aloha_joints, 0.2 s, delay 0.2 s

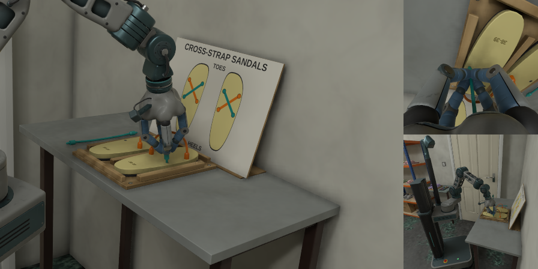R joints -49 101 28 97 -14 42 -73, 506 -199 74, 27 -6 -96, 83 53 20, 4, tips 0 -10 156, 10 0 156, 0 12 157, -13 0 158. Torso joints 530. Base. Camera -614 -606 490, 92 26 -30, 30 -95 10
[-0.856, 1.756, 0.481, 1.694, -0.236, 0.732, -1.272, 0.02, 0.000, -0.010, 0.156, 0.010, 0.000, 0.156, 0.000, 0.012, 0.157, -0.013, 0.000, 0.158, 0.530, 0.000, 0.000, 0.000]

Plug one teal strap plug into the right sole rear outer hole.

[-0.853, 1.746, 0.493, 1.690, -0.232, 0.724, -1.268, 0.00, 0.000, -0.003, 0.152, -0.003, 0.000, 0.149, 0.000, -0.002, 0.149, 0.002, 0.000, 0.150, 0.530, 0.000, 0.000, 0.000]
